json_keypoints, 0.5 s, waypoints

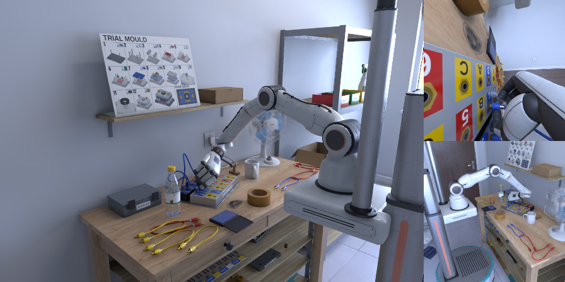R 687 107 47, 38 62 -69, -79 60 10, 0, tips 20 62 152, 26 76 157, 9 64 87, -15 61 79, -31 59 72. Base. Camera -310 1085 641, 65 -71 -25, -74 -67 0
{"arm": {"points": [641.8, 33.5, 129.7, 695.1, 101.3, 45.6, 679.2, 113.3, 47.6], "thumb": [19.9, 62.0, 152.3], "index": [26.3, 75.6, 156.8], "middle": [9.2, 64.2, 86.8], "ring": [-14.8, 61.3, 79.2], "little": [-31.2, 59.4, 72.3]}, "base": [0.0, 0.0, 0.000]}

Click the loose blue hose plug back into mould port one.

{"arm": {"points": [639.9, 31.3, 123.7, 692.7, 98.7, 39.0, 676.7, 110.6, 40.9], "thumb": [27.2, 76.3, 142.0], "index": [31.2, 54.8, 142.0], "middle": [9.2, 63.3, 92.0], "ring": [-14.8, 60.8, 80.7], "little": [-30.7, 58.9, 73.8]}, "base": [0.0, -0.2, -0.001]}
